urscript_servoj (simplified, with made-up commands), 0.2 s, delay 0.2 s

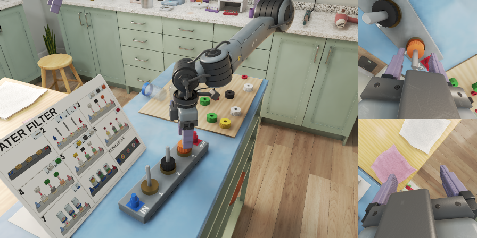R joints -8 2 12 128 23 -92 -17, 430 -382 353, 46 -14 -88, -29 -96 0, 94. L joints -5 10 3 85 -47 -76 13, 371 279 83, 1 0 -100, -52 -86 0, 55. Torso joints 758. Base. Camera 839 780 638, -54 -61 -58, -74 67 -1
right: servoj([-0.1398, 0.0412, 0.2140, 2.2311, 0.4048, -1.6083, -0.2958])
right: rq_move(0)
left: servoj([-0.0901, 0.1750, 0.0568, 1.4892, -0.8271, -1.3207, 0.2297])
left: rq_move(107)
set_torso([0.758])
set_base([0.000, 0.000, 0.0000])

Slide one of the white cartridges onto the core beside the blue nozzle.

left: servoj([-0.3298, 0.1366, 0.1088, 1.7548, -0.8868, -1.3530, 0.2753])
